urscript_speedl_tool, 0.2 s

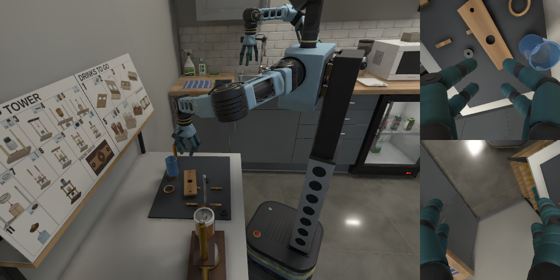R 209 241 1275, 0 100 0, -55 0 -84, 112, tips 19 -66 131, 19 66 131, -19 66 131, -19 -66 131. L -116 530 824, 2 100 -1, -90 3 44, 30, tips 19 23 131, 19 -23 131, -19 -23 131, -19 23 131. Base. Camera 719, -2 50 86, 100 3 0

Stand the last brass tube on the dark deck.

speedl(in_tool([0.000, 0.000, 0.000, 0.00, 0.00, 0.00]), a=5) # right
rq_move(0) # right
set_thumb([0.000, 0.000, 0.000]) # right
set_index([0.000, 0.000, 0.000]) # right
set_middle([0.000, 0.000, 0.000]) # right
set_ring([0.000, 0.000, 0.000]) # right
speedl(in_tool([-0.138, 0.194, 0.041, 0.00, 0.00, 0.00]), a=5) # left
rq_move(186) # left
set_thumb([0.000, 0.000, 0.000]) # left
set_index([0.000, 0.000, 0.000]) # left
set_middle([0.000, 0.000, 0.000]) # left
set_ring([0.000, 0.000, 0.000]) # left
set_base([0.000, 0.000, 0.00])
